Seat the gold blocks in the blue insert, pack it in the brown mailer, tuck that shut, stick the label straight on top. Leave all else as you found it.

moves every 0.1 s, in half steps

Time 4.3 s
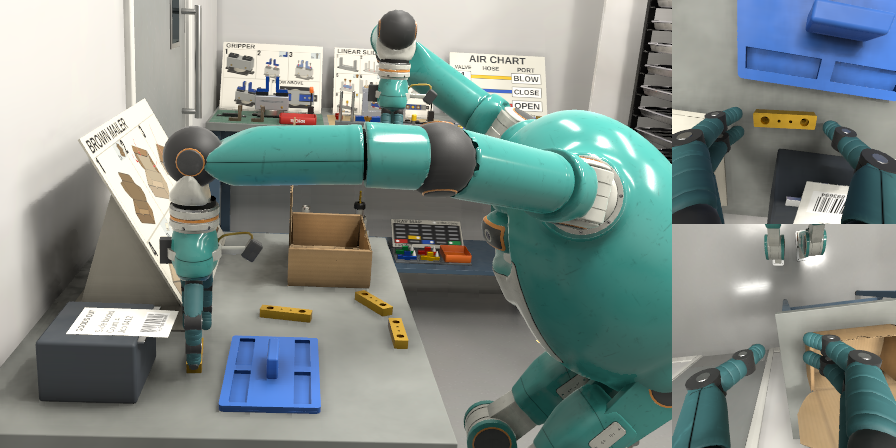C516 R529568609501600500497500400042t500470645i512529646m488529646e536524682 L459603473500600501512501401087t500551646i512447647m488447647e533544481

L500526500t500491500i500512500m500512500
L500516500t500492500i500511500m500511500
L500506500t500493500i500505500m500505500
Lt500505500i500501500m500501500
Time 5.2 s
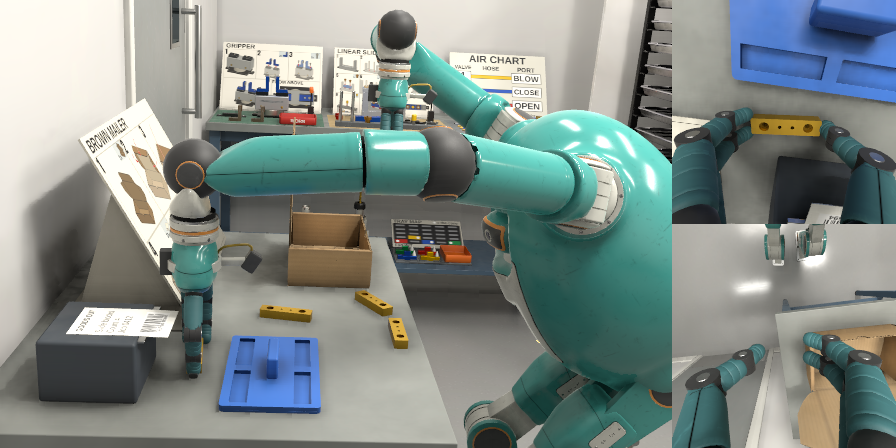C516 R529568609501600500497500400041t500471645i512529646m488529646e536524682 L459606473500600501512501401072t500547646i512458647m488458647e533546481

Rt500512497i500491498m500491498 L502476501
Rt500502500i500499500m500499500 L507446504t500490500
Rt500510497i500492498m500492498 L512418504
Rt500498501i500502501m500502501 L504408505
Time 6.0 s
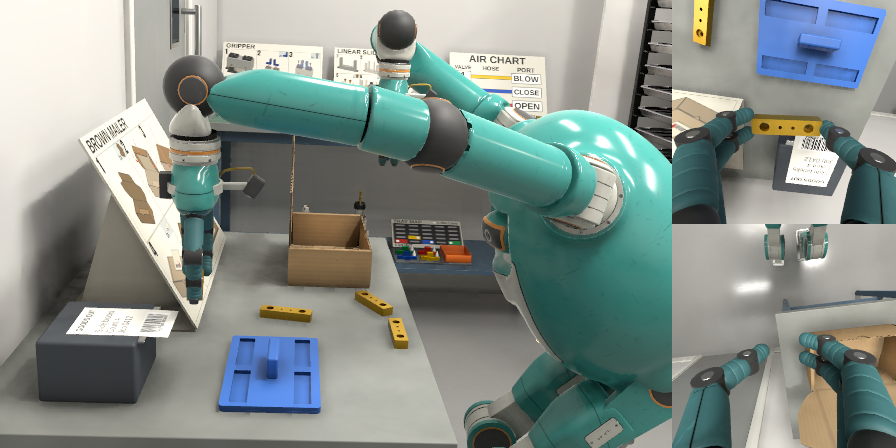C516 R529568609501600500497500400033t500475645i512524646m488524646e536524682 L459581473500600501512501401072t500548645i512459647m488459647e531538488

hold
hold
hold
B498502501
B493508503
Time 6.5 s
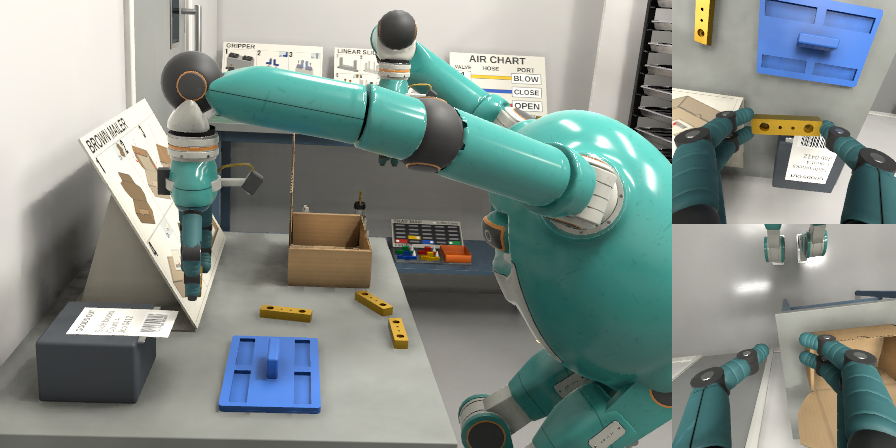C516 R529568609501600500497500400033t500475645i512525646m488525646e536524681 L459581473500600501512501401072t500548645i512459647m488459647e530538488

B486516505
B480523507
B475528509
B473531511
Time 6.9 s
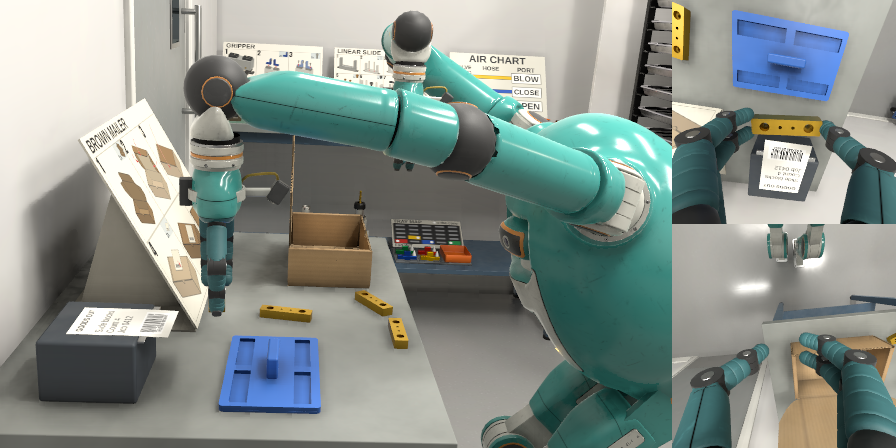C516 R535568599501600500499500400033t500475645i512525646m488525646e542524670 L467581462500600501513501401072t500548645i512459647m488459647e540538477

B472531511
B473529510
B477526509
B482521507
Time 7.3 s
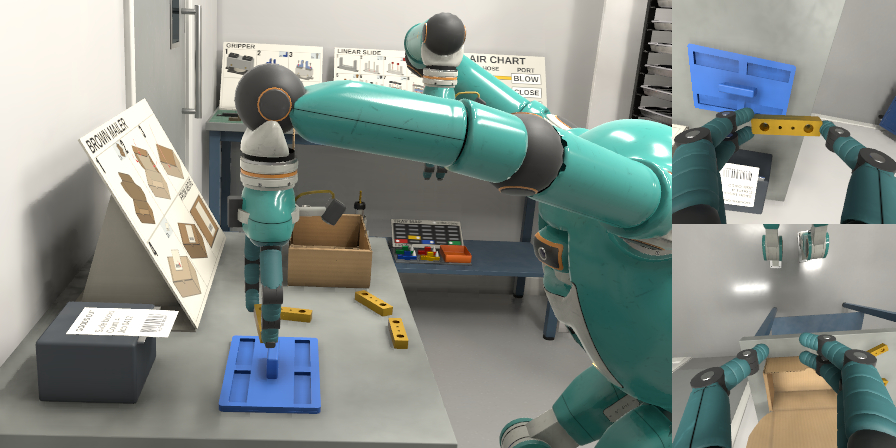C516 R547567583500600500502500400033t500475645i512525646m488525646e550524655 L483581444500600501517501401072t500548645i512459647m488459647e555538461

B488514504
hold
hold
hold
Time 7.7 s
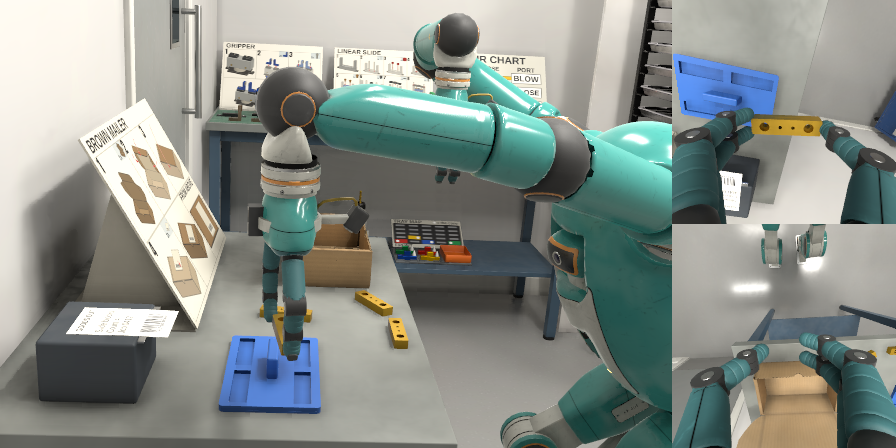C516 R551568577500600500503500400033t500475645i512525646m488525646e553524650 L489581438500600501518501402072t500548645i512459647m488459647e559538457

hold
hold
hold
hold
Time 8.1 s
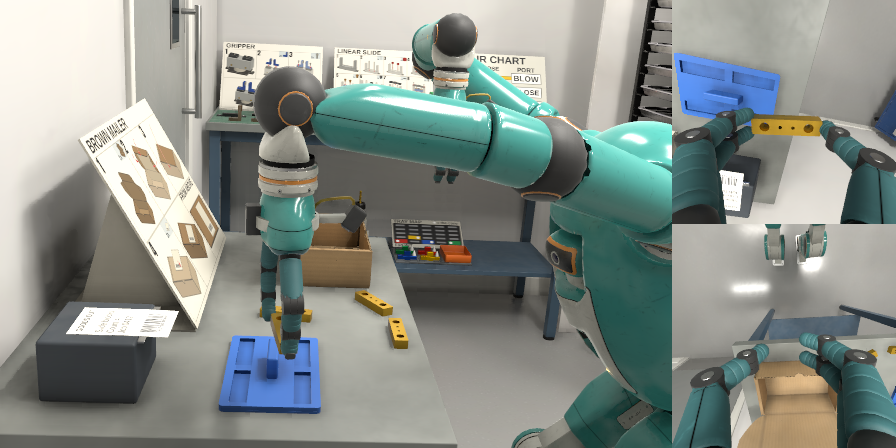C516 R551568577501600500503500400033t500475645i512525646m488525646e553524651 L488581438500600501518501402072t500548645i512459647m488459647e559538458

hold
hold
L492502512
L480508526500502500500
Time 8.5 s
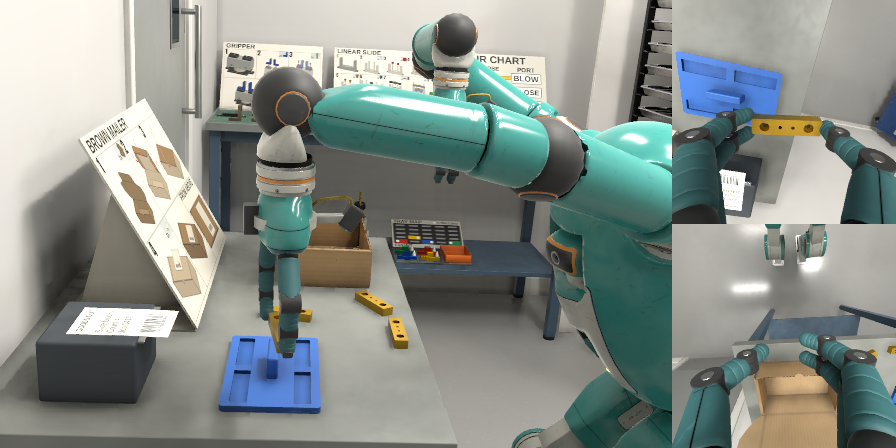C516 R551568577500600500503500400033t500475645i512525646m488525646e553524651 L487581440500600501517501402072t500548645i512459647m488459647e558538458

L470522541500506500500
L462536548500510500500
L463550542500512500500
L466560532500512500500
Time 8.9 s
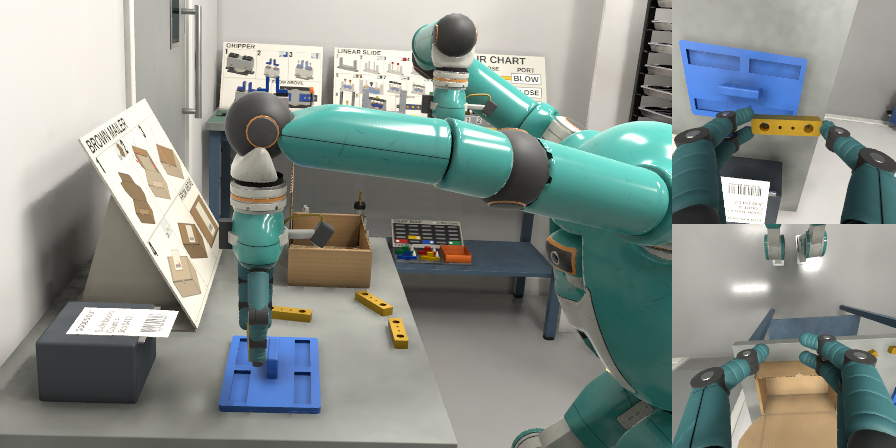C516 R551568578501600500503500400033t500475645i512525646m488525646e553524651 L479590449500600501510501400072t500548645i512459647m488459647e552543466

L473564522500512500500
L482560518500510500500
L491544513
L497528510500502500500
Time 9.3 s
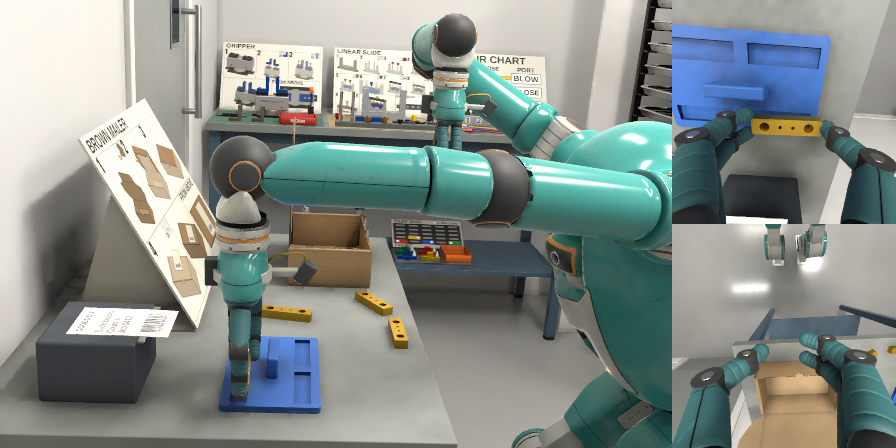C516 R551568577501600500503500400033t500475645i512525646m488525646e553524651 L476601452500600501504501400072t500547645i512459647m488459647e548550469

L500512504
L500504500
hold
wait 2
L499500502500502500500
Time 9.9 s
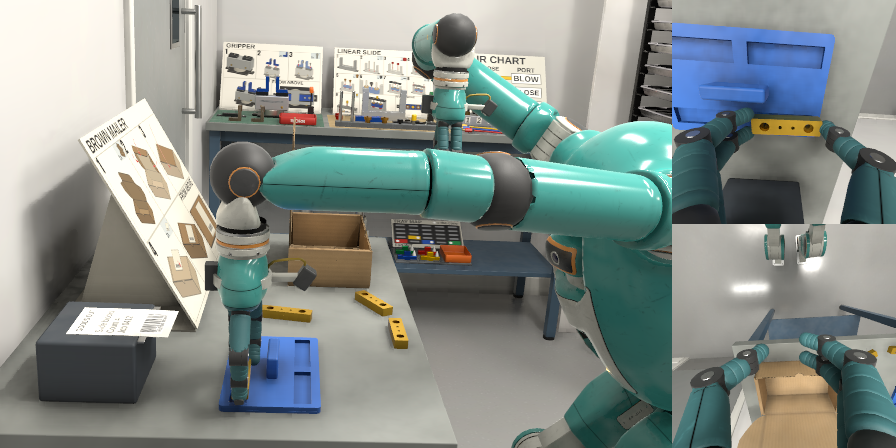C516 R551568577501600500503500400033t500475645i512525646m488525646e553524651 L476602452500600501504501400072t500548645i512459647m488459647e548551468

L498502504
L496504507500504500500
L496506507
L498506504
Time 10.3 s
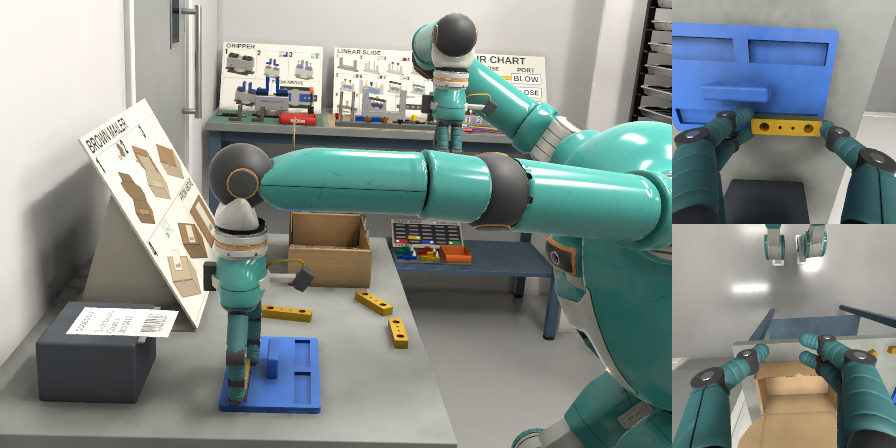C516 R551568577501600500503500400033t500475645i512525646m488525646e553524651 L475603454500600501502501400072t500548645i512459647m488459647e548551469

L499508502t500493500i500506500m500506500
Lt500498500i500502500m500502500
L502504501t500501500i500499500m500499500
Lt500502500i500498500m500498500
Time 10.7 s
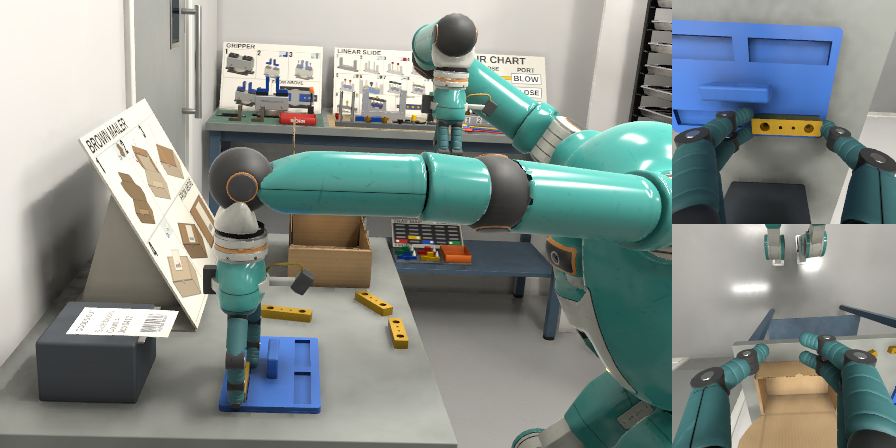C516 R551568577501600500503500400033t500475645i512525646m488525646e553524651 L475604454500600501502501400073t500549645i512459647m488459646e548551469

L500502500t500503500i500496500m500496500
L500498500t500504500i500495500m500495500
L500492500t500504500i500491500m500491500
L500486500t500501500i500493500
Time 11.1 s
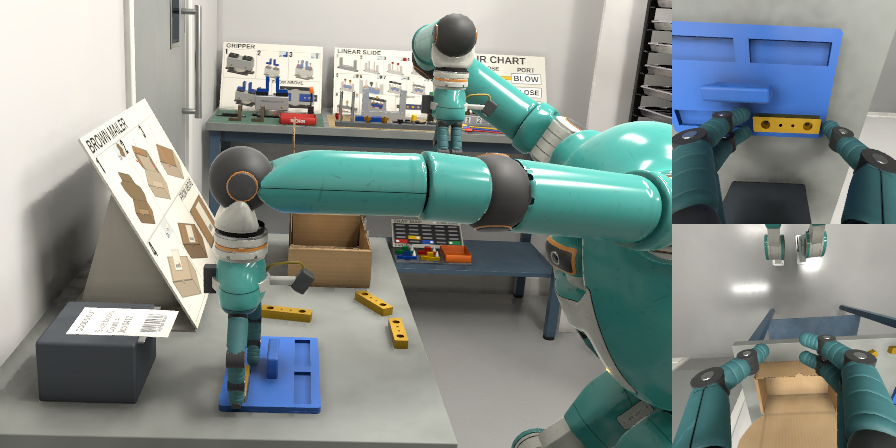C516 R551568577501600500503500400033t500475645i512525646m488525646e553524651 L475604454500600501502501400080t500552646i512455647m488455646e548551469

L500484500t500499500i500496500m500496500
Lt500498500
L500496500
hold
hold
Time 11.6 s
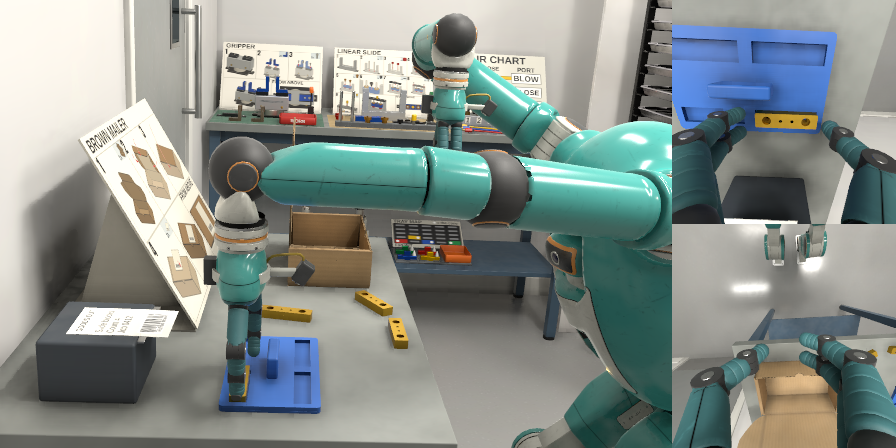C516 R551568577501600500503500400033t500475645i512525646m488525646e553524651 L475601454500600501502501400085t500551645i512450647m488450647e548551470

L497490519t500496500i500504500m500504500
L496480538500502500500t500488500i500512500m500512500
L502472562500504500500m500512500
L513468579500504500500t500491500i500512500m500512500
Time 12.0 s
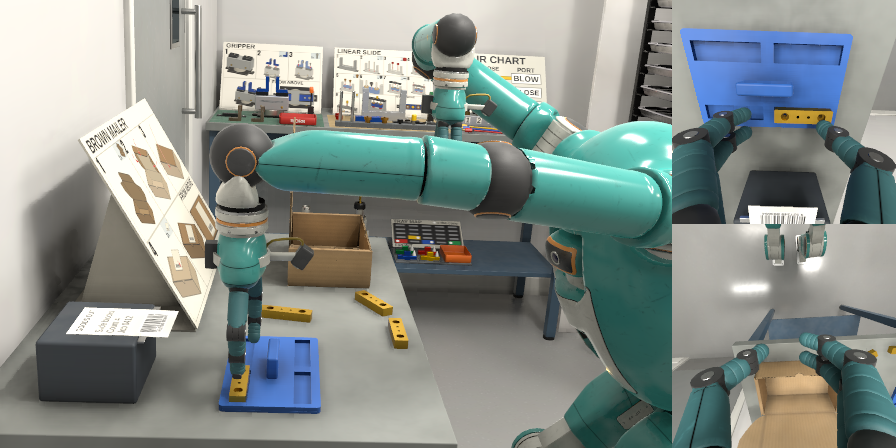C516 R551568577501600500503500400033t500475645i512525646m488525646e553524651 L475598459500600501501501400072t500545646i512456647m488456647e549547469

L531472588502508501500t500495500i500512500m500512500
L547480587502512501500t500492500i500506500m500506500
L556490583502516501500t500494500i500505500m500505500
L560496585503524499500t500495500i500504500m500504500e529470474
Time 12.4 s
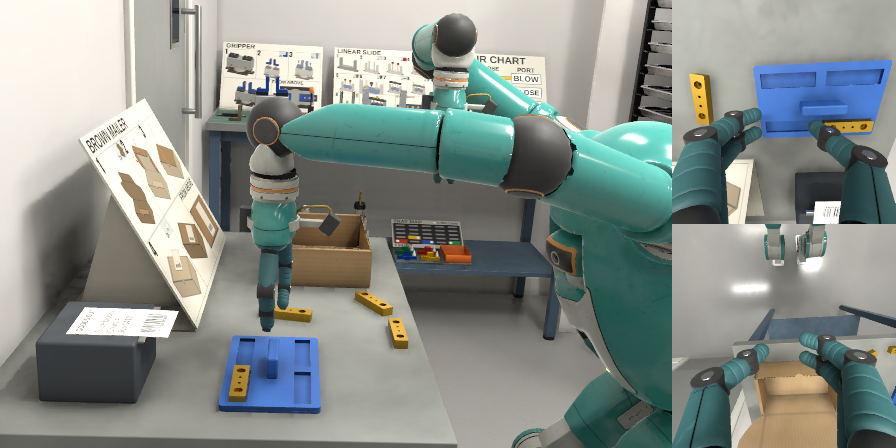C516 R551568577501600500503500400033t500475645i512525646m488525646e553524651 L483593478500600501494501400052t500536646i512467647m488467647e557538460

L563502584503534499500t500499500i500501500m500501500
L565504583501542498500t500496499i500503499m500503499
L567506579501550498500t500497500i500502500m500502500
L570506579504556497500i500503500
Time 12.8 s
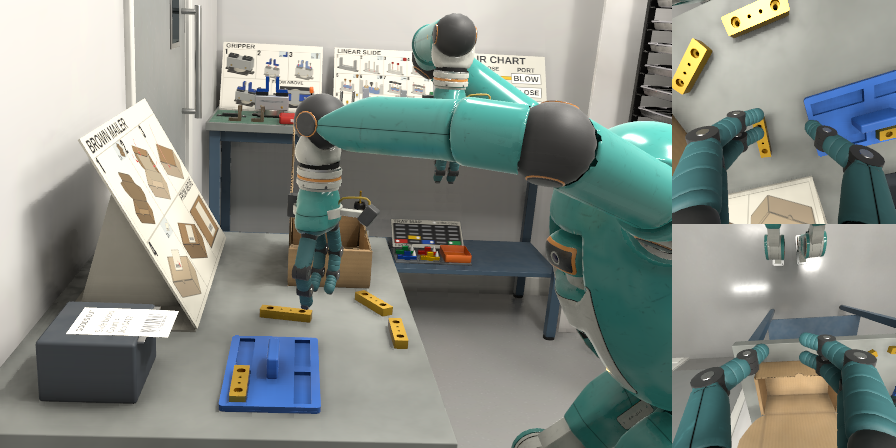C516 R551568577501600500503500400033t500475645i512525646m488525646e553524651 L496594496500600501467501406045t500532645i512470646m488470646e561534457

L568506578504556497500t500495499i500505499m500505499
L568506578504558497500t500499500i500499500m500500501
L564506573503554499500i500499500m500499500
L558504566503548499500e494488517
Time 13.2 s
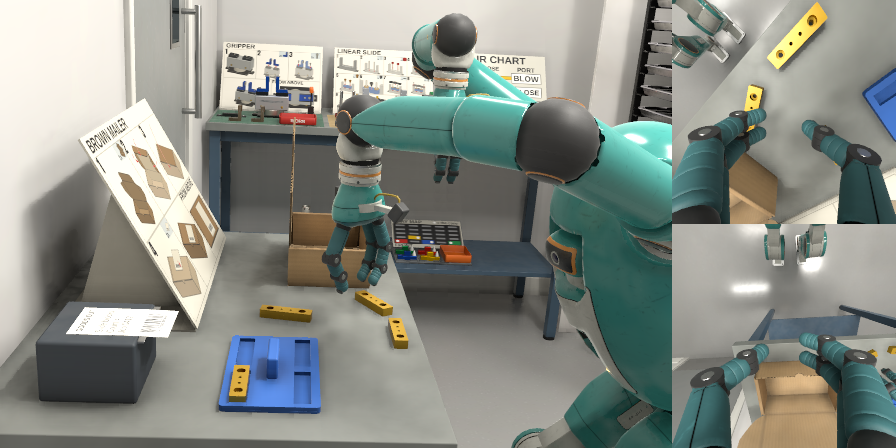C516 R551568577501600500503500400033t500475645i512525646m488525646e553524651 L513596515502600501427502432040t500529645i512472646m488472647e561533458

L541502548501536498500m500499500
L524502528501522498500t500501500
L511502513
L504500505501502498500
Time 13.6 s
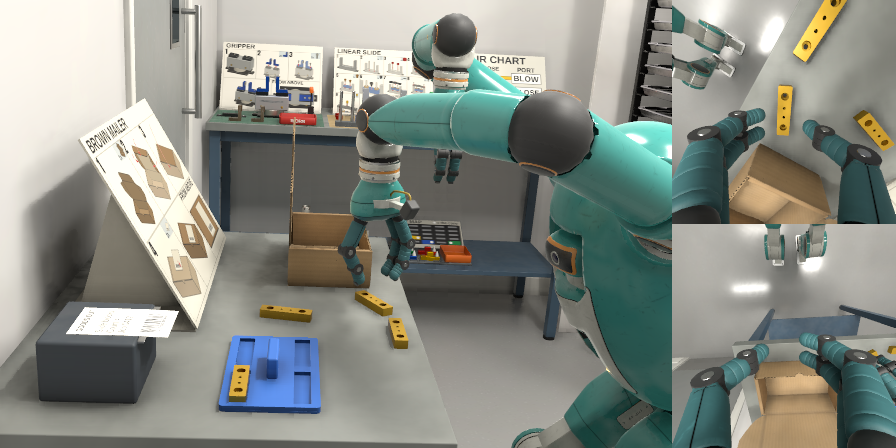C516 R551568577501600500503500400033t500475645i512525646m488525646e553524651 L519596523503600502416503446042t500530645i512472646m488471647e560531460

hold
hold
hold
L500514500t500495500i500505500m500505500
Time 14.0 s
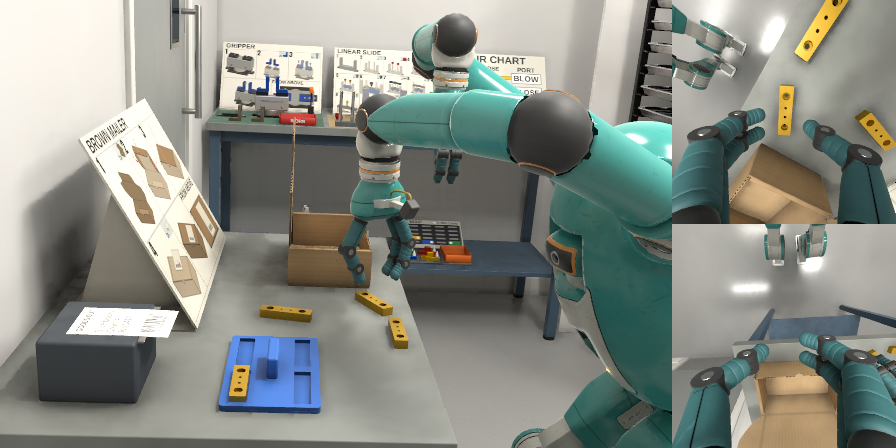C516 R551568577501600500503500400033t500475645i512525646m488525646e553524651 L519596523503600502416504447042t500530645i512472646m488471647e560531460

L500528500502502501500
L502536501m500505500
L502538501
L500532500t500494499i500504499m500505499
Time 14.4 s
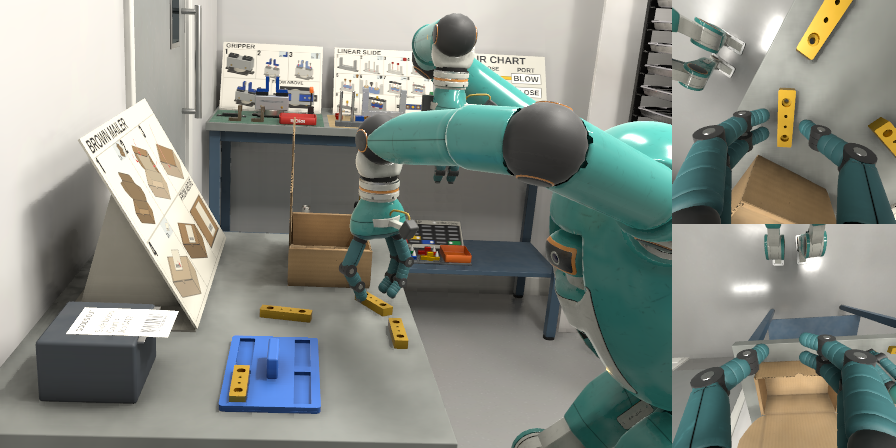C516 R551568577501600500503500400033t500475645i512525646m488525646e553524651 L520604523503600502415504447032t500525645i512476646m488476647e559534459

L500524500t500493500i500507500m500507500
Lt500497500i500501500m500501500
L500504500t500498500i500502500m500503500
Lt500498500i500502500m500503500
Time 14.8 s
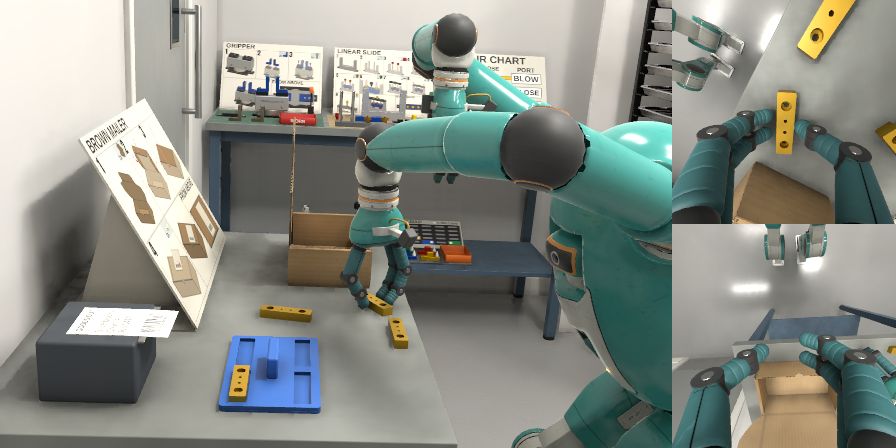C516 R551568577501600500503500400033t500475645i512525646m488525646e553524651 L520606523503600502415504447024t500520645i512480646m488480646e559536459

Lt500496500i500504500m500505500
hold
Lt500496500i500504500m500505500
L500498500t500501500i500504500m500500501
L500492500t500498499i500501499m500502499
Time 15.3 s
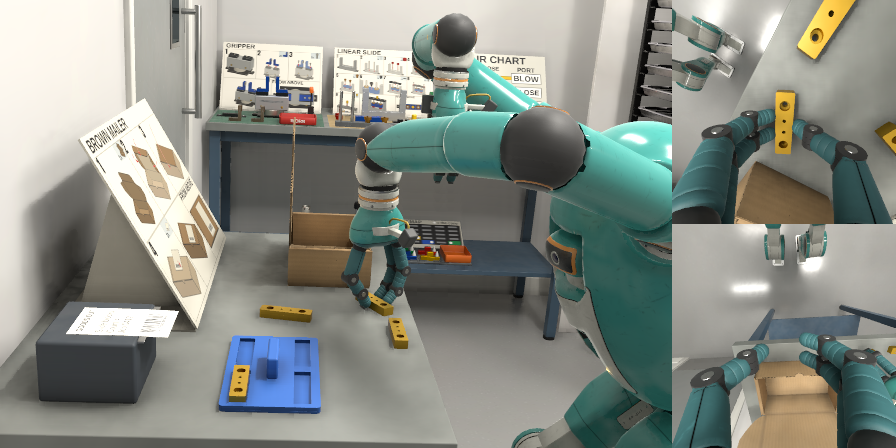C516 R551568577501600500503500400033t500475645i512525646m488525646e553524651 L520606523503600502415504447017t500518646i512484647m488484647e559536459

L497484496500502500500t500494498i500503499m500504498
L484476474500508500500t500490496i500504498m500506497
L468472448500516500500t500491497
L459474427500524500500i500506498m500506498
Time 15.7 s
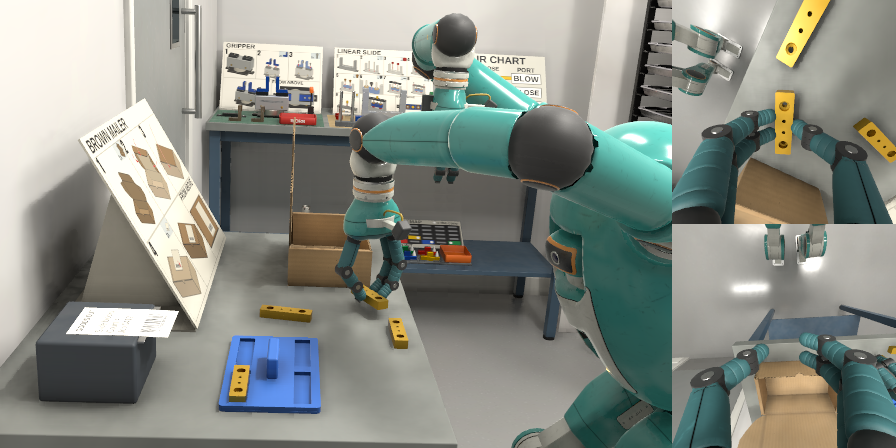C516 R551568578501600500503500400033t500475645i512525646m488525646e553524651 L516602517503600502412504453015t500516645i512484646m488484646e561535457

L453478417500528500500
L452486414497528501500e515504480
L450494414497528501500e509506487
L448502413500530500500e503512490
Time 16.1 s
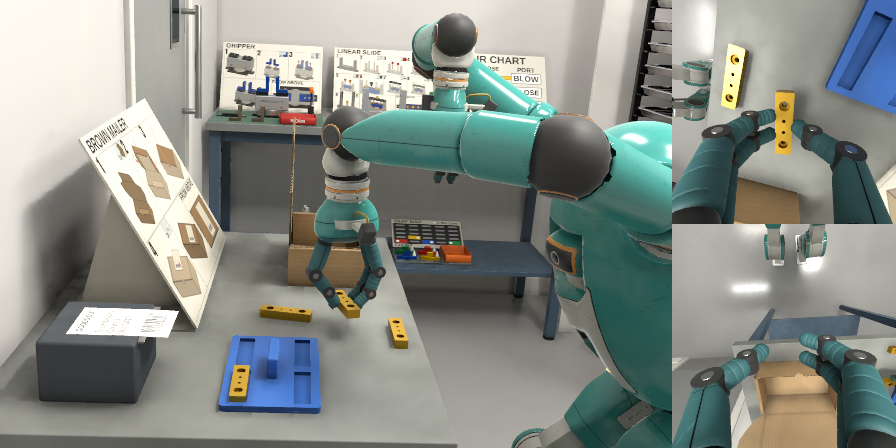C516 R551568577501600500503500400033t500475645i512525646m488525646e553524651 L506598499503600501404503473015t500516645i512484646m488484646e564537452

L450510414500530500500
L454514418499528502500
L461516428497524501500
L472512450497516501500
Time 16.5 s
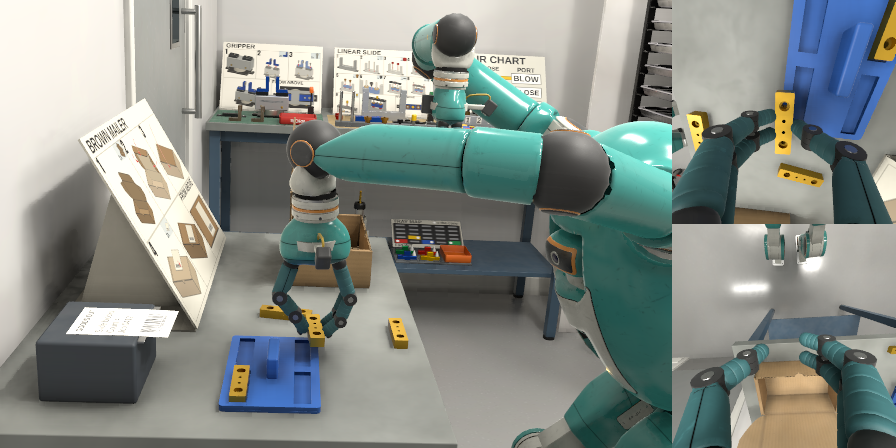C516 R551568577500600500503500400033t500475645i512525646m488525646e553524651 L496601481504600501400504493015t500516645i512484646m488484646e563541451

L483506471499510502500
L491502486500506500500
hold
hold
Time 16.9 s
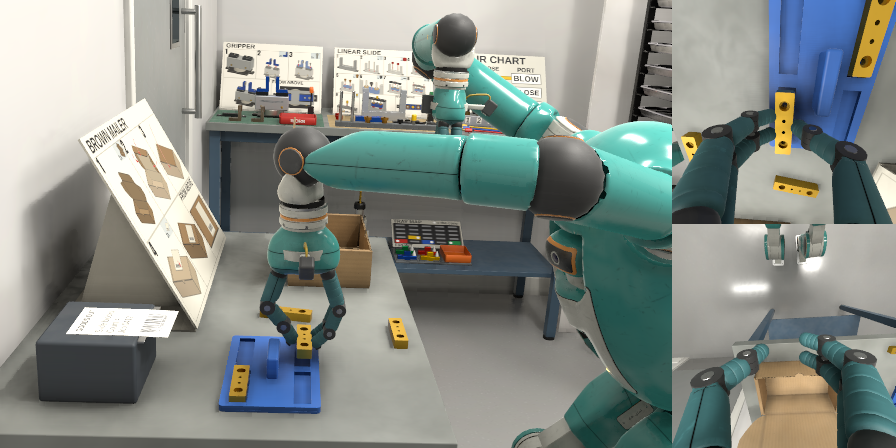C516 R551568577501600500503500400033t500475645i512525646m488525646e553524651 L494602477504600501400504498015t500516645i512484646m488484646e562542452

L500500500499500502500
hold
hold
hold
L498502499
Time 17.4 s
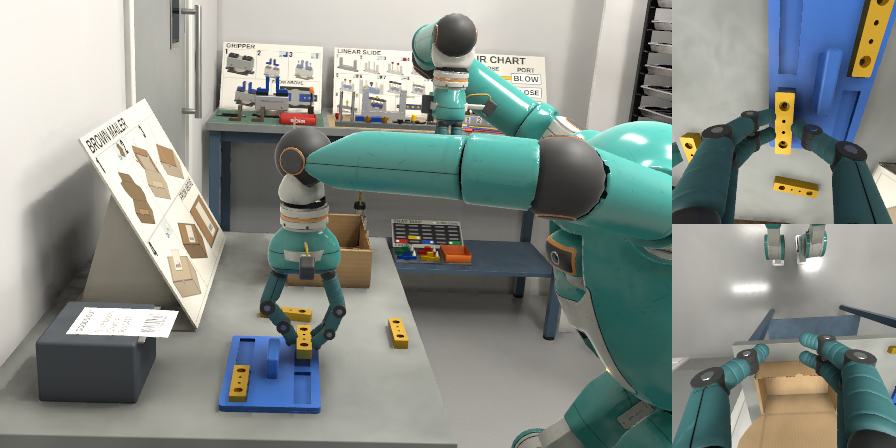C516 R551568577501600500503500400033t500475645i512525646m488525646e553524651 L493602477503600500400503498015t500516645i512484646m488484646e562542451

L498504499
L498508499
L498508499500502500500
L498510499
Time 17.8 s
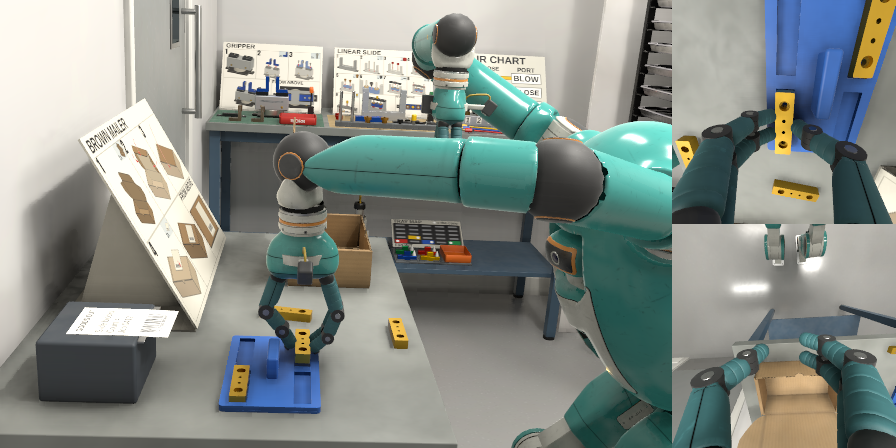C516 R551568577501600500503500400033t500475645i512525646m488525646e553524651 L493603476503600500400503499015t500516645i512484646m488484646e562543451

L500510500t500494498i500505498m500504499
L500508500t500498500i500502500m500501500
Lt500501500i500499500m500499500
Lt500503500i500498500m500498500
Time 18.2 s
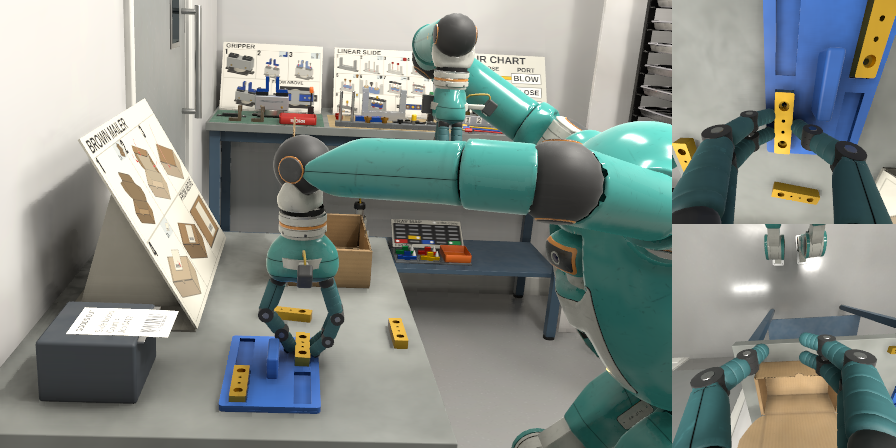C516 R551568577500600500503500400033t500475645i512525646m488525646e553524651 L493604477503600500400503499017t500516645i512482647m488483647e562543451

Lt500504500i500497500m500497500
L500498500t500505500i500496499m500496499
L500492500t500507501i500495500m500495500
L500486500t500506501i500497500
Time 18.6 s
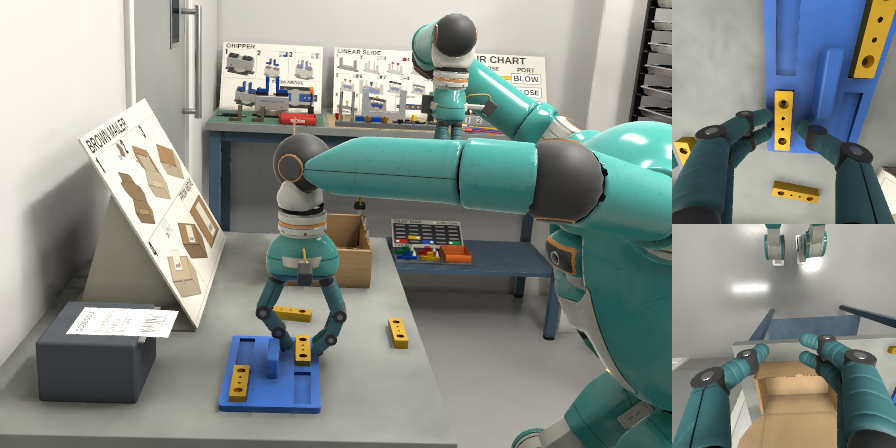C516 R551568577501600500503500400033t500475645i512525646m488525646e553524651 L493604476503600500400503499025t500521645i512479646m488479646e562543451

L500484500
L500488500t500501500
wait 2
Li500499500
L502500501
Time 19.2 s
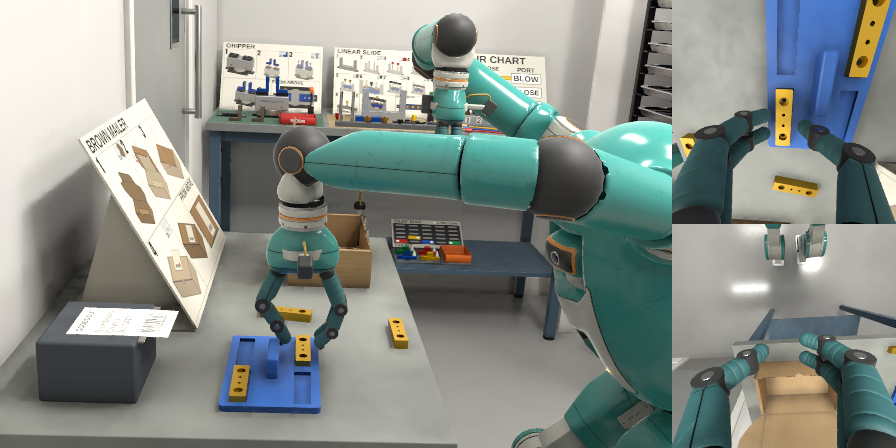C516 R551568577501600500503500400033t500475645i512525646m488525646e553524651 L493602476503600500400503499029t500524645i512478646m488477647e562542452

L512494506
L526486515t500505500i500495500m500495500
L548480529t500506500i500494500m500494500
L566478538
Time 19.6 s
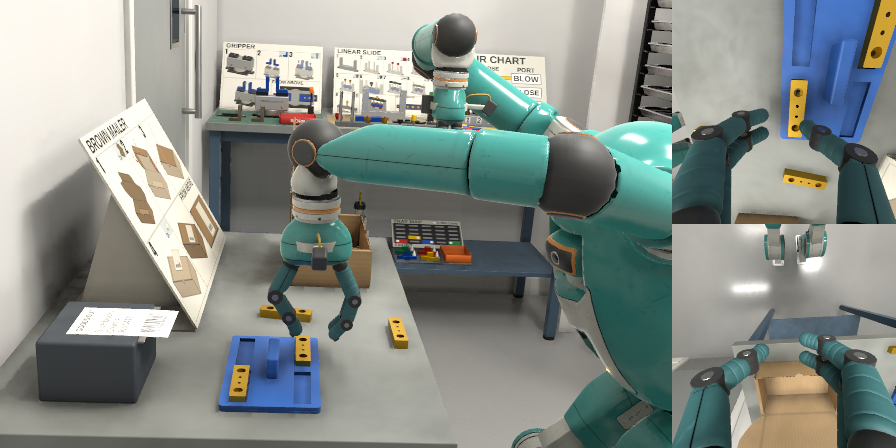C516 R551568577501600500503500400033t500475645i512525646m488525646e553524651 L499599480503600500400503499036t500527645i512474646m488474647e566540449

L575480543500498500500e538478474
L579488543
L578494545501496498500
L576498544
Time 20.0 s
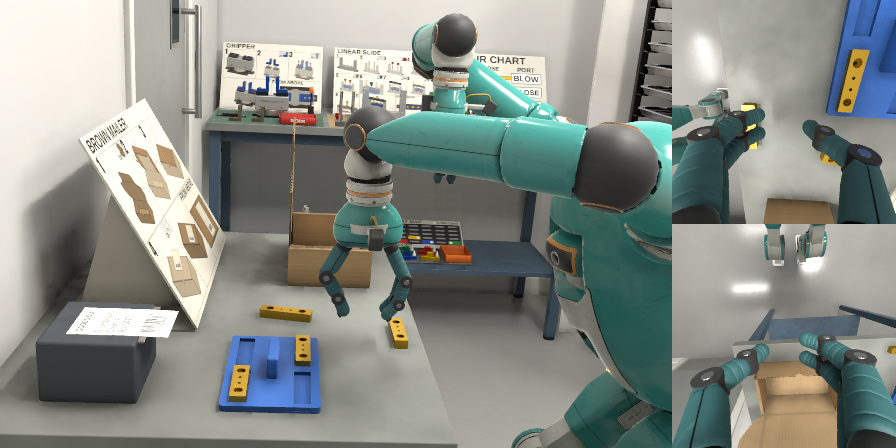C516 R551568577501600500503500400033t500475645i512525646m488525646e553524651 L514596488503600500400502497041t500529645i512471646m488471647e574537443

L565500536501498498500
L549500527
L526500515
L508500506
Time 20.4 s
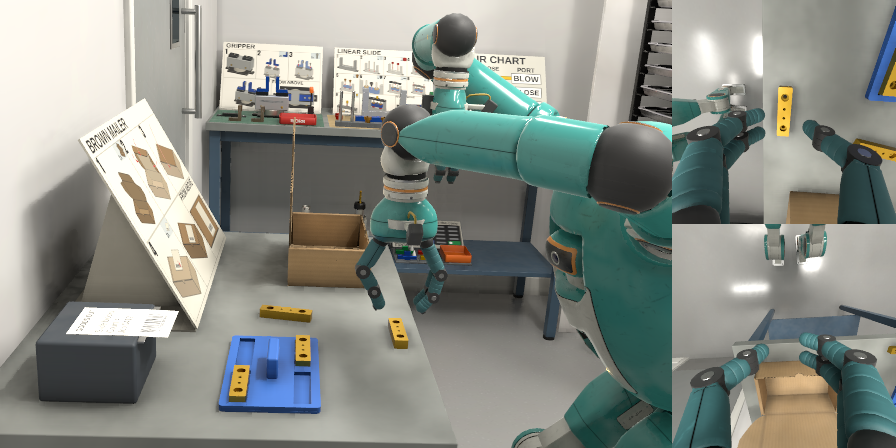C516 R551568577501600500503500400033t500475645i512525646m488525646e553524651 L526596496503600500400503496042t500530645i512471646m488471647e577536441

L502500501
hold
L500500500
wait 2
L500512500t500496500i500505500m500505500
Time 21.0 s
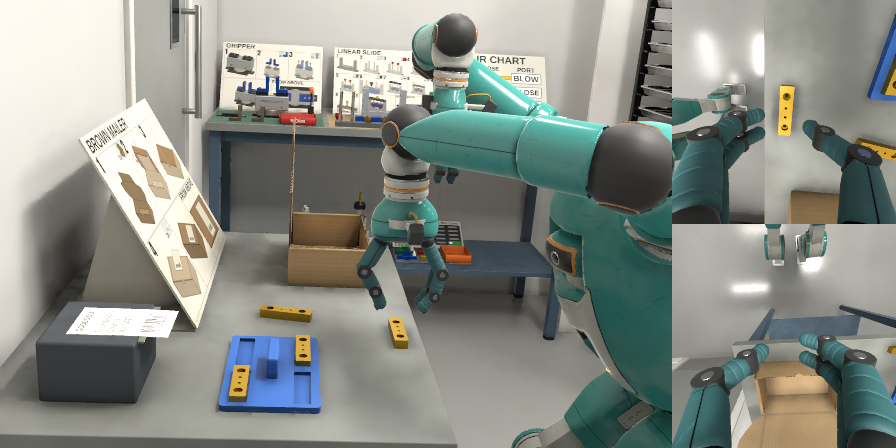C516 R551568577501600500503500400033t500475645i512525646m488525646e553524651 L527596496503600500400503496041t500529645i512471646m488471647e577536441

L500526500
L499536502t500496500
L499538502501502498500i500501500e496506500
L500532500t500495499i500504499m500504499e497502501
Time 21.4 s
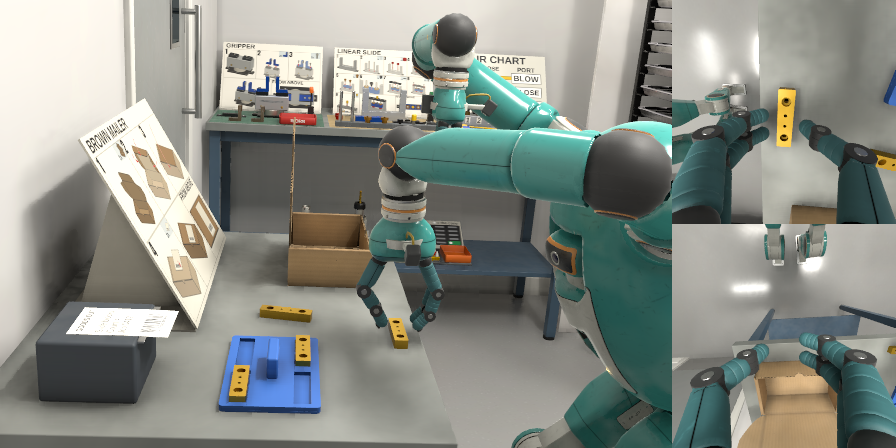C516 R551568577501600500503500400033t500475645i512525646m488525646e553524651 L527604496504600500400504497033t500525645i512476646m488476647e576538441

L500522500t500494500i500507500m500507500
L500512500t500497500i500502500m500502500
Lt500498500i500502500m500503500
Lt500499500i500502500m500503500
Lt500496500i500504500m500505500
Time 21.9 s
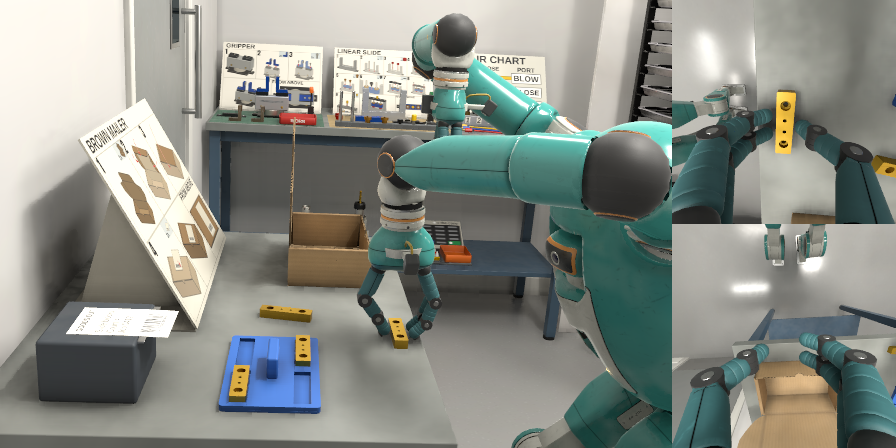C516 R551568577501600500503500400033t500475645i512525646m488525646e553524651 L527606496504600500400504497024t500521645i512479646m488480646e575539441

hold
Li500504500m500505500
Lt500501500i500504500
L500492500t500500501i500499500m500501500
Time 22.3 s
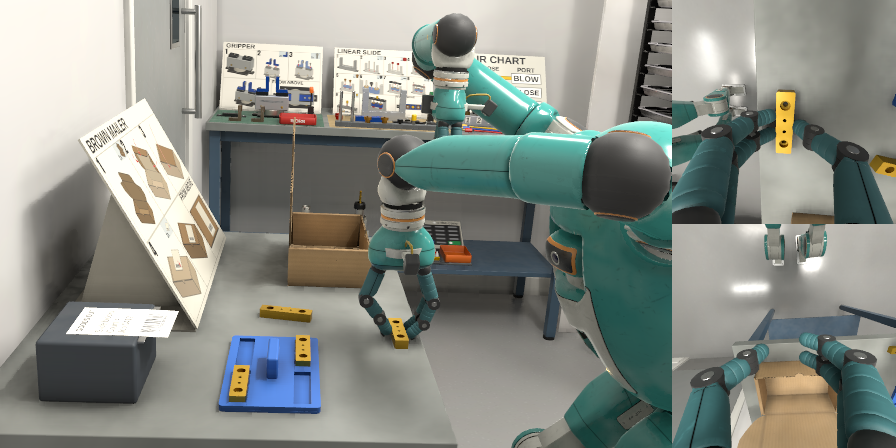C516 R551568577501600500503500400033t500475645i512525646m488525646e553524651 L527606496504600500400504497017t500518645i512484646m488485647e575539441

L497484496t500496499i500501500m500502499
L480482474t500492497i500503498m500504498
L459484448t500490497i500506498m500507498
L446490430i500506498m500506498
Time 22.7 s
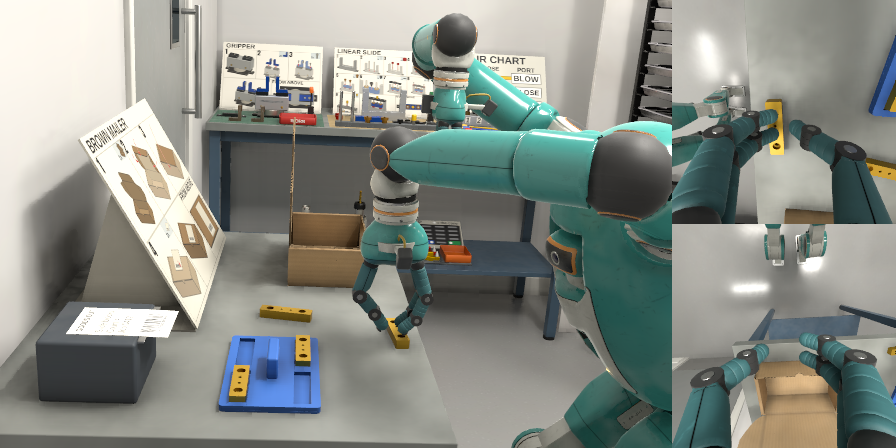C516 R551568578501600500503500400033t500475645i512525646m488525646e553524651 L522603491504600501400504497008t500512643i512486645m488488645e576539441

L440494420t500502502i500500501m500499501
L437496418499500502500t500503502m500498501
L436494420t500500501i500500501m500501500
L438492419t500502501i500499501m500498501
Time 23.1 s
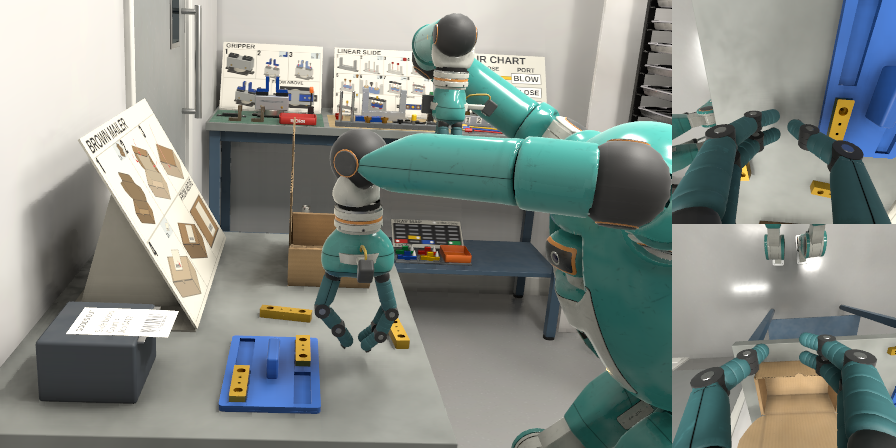C516 R551568577500600500503500400033t500475645i512525646m488525646e553524651 L509601473504600501400504497007t500512645i512487646m488489646e575541441

L442492421i500500501e478502516
L448498426
L453502438497502501500
L466510458
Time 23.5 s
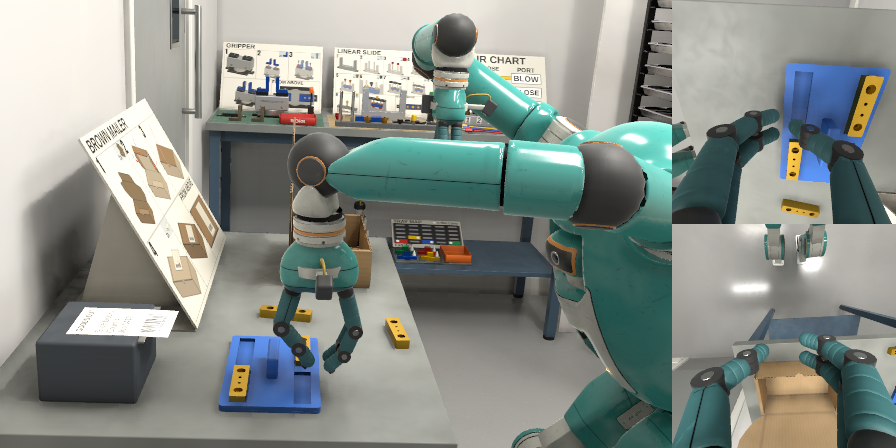C516 R551568577500600500503500400033t500475645i512525646m488525646e553524651 L498600458504600501400504497010t500514645i512487647m488488646e569543445

L476512476
L488508489
hold
hold
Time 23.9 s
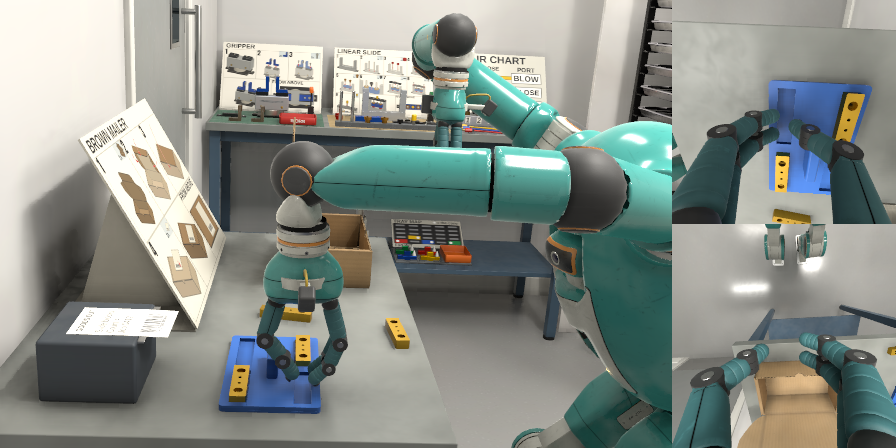C516 R551568577501600500503500400033t500475645i512525646m488525646e553524651 L494602454504600500400504498010t500514645i512487647m488488647e567544446

hold
hold
L505486507t500509500i500492500m500491500
L513472518t500516500i500484500m500483500
L531470541
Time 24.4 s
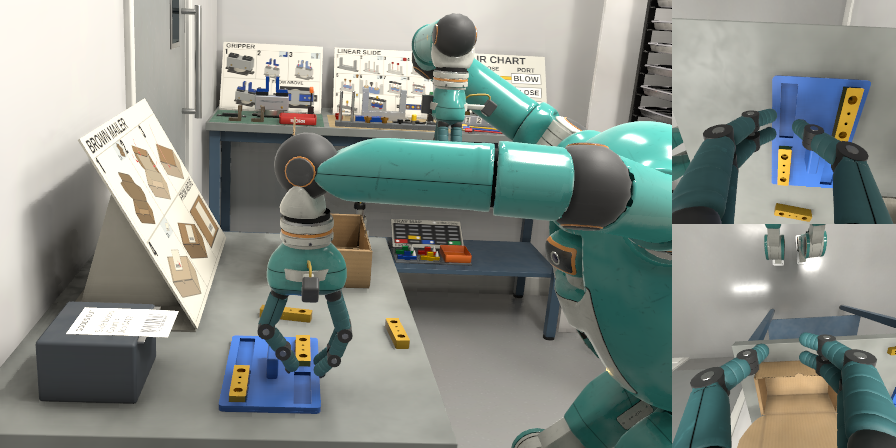C516 R550568577501600500503500400033t500475645i512525646m488525646e553524651 L495600455503600500400503498017t500518645i512484647m488484647e568543446

L547478562m500490500
L559488578
L564496585
L565500587503498499500e523482490
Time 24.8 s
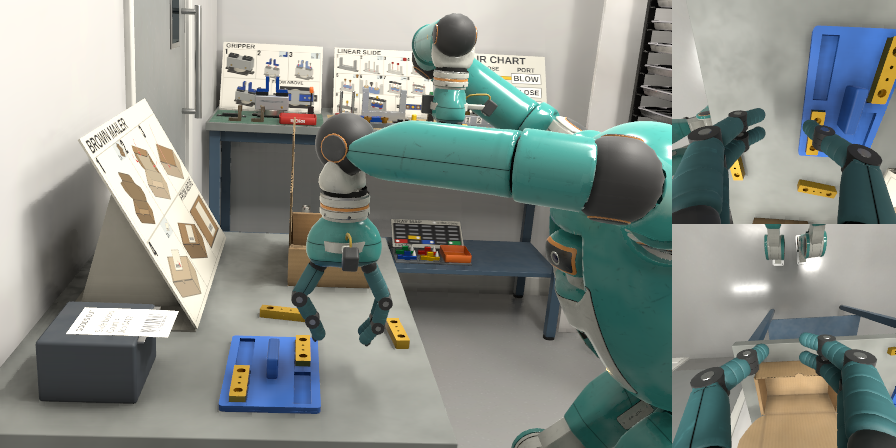C516 R551568577501600500503500400033t500475645i512525646m488525646e553524651 L506596469503600499400503498041t500530645i512471647m488471647e575540442

L565500587e516484495
L567498588501496498500
L565500583501494498500
L551500567502490501500
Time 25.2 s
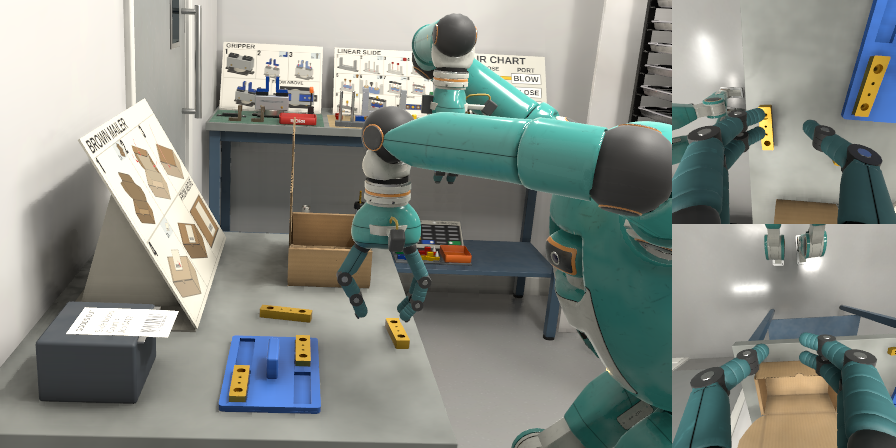C516 R551568577501600500503500400033t500475645i512525646m488525646e553524651 L520596488503600500400503495042t500530645i512471647m488471647e577537441

L535500545502486501500
L518500523501490498500
L506500510
hold
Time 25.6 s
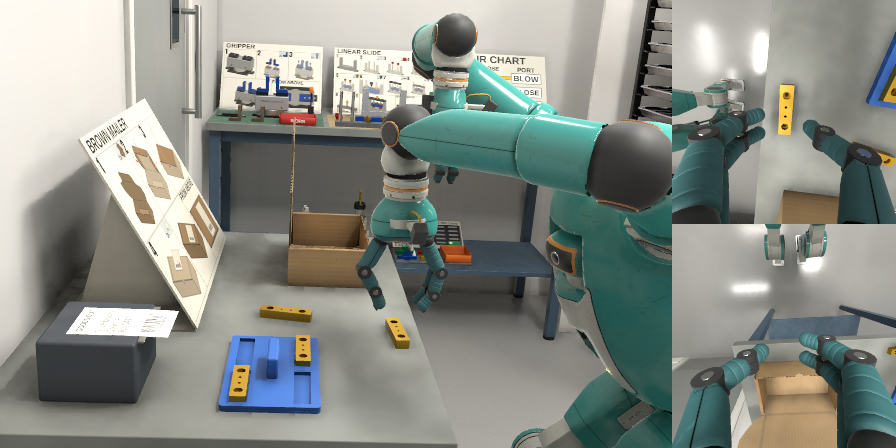C516 R551568577501600500503500400033t500475645i512525646m488525646e553524651 L527596496503600500401503488042t500530645i512471647m488471647e576536442

hold
hold
L500508500t500495500i500505500m500505500
L500518500
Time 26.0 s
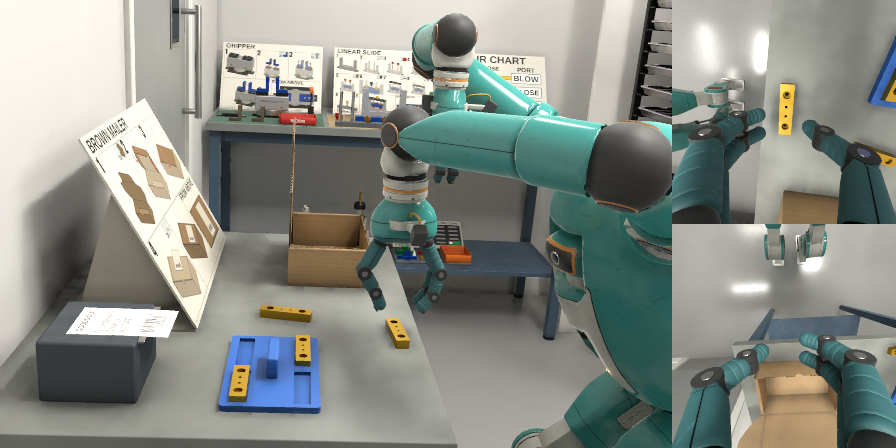C516 R551568577501600500503500400033t500475645i512525646m488525646e553524651 L527597497503600500401503488038t500528645i512473647m488473647e576536442

L500528500
L500536500t500497499i500503499m500503499
L500534500502500501500t500501500i500501500m500501500
L501526498t500497499i500503499m500503499
